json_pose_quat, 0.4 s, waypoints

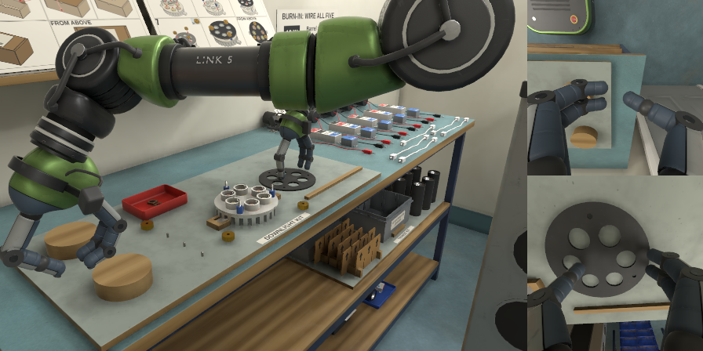R 463 -232 37, 0 0 -100, 2 -100 0, 81, tips 0 -50 146, 12 49 147, -12 49 147. L 313 413 135, 0 0 -100, 8 100 0, 18, tips 0 18 130, 12 -17 130, -12 -17 131. Base. Camera -129 582 425, 60 -71 -38, -76 -65 0
{"right": {"position": [0.463, -0.232, 0.037], "rotation": [0.002, 1.000, 0.008, 0.000], "gripper": 0.081, "thumb": [0.000, -0.050, 0.146], "index": [0.012, 0.049, 0.147], "middle": [-0.012, 0.049, 0.147]}, "left": {"position": [0.313, 0.413, 0.135], "rotation": [0.001, -0.039, -0.999, 0.000], "gripper": 0.018, "thumb": [0.000, 0.018, 0.130], "index": [0.012, -0.017, 0.130], "middle": [-0.012, -0.017, 0.131]}, "base": [0.000, 0.000, 0.000]}

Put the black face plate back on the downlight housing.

{"right": {"position": [0.463, -0.232, 0.026], "middle": [-0.012, 0.048, 0.147]}, "left": {"gripper": 0.017, "thumb": [0.000, 0.018, 0.129]}}
